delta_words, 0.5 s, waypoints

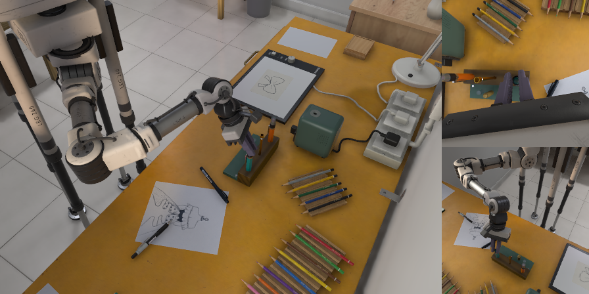R 101 833 727, 46 87 -15, -33 1 -95, 13. Base. Camera 1825, 1 75 66, 100 -1 0

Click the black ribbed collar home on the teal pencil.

R right 1 down 3 tipaway 1 tipleft 1 close 1 B500500500
